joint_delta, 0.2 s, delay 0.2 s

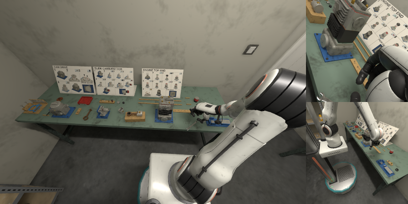R joints 42 20 124 41 59 -139, 472 -161 920, 0 10 -100, 77 64 6, 8, tips 24 46 154, 25 88 156, 9 61 105, -14 57 94, -30 55 85. Torso joints 569. Base. Head 3 49. Camera 18 160 1632, 65 4 -76, 5 -100 0

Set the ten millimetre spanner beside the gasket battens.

R500588497581450416501t500499500i500500500m501500500r500500500l500500500 B500500500 E501500
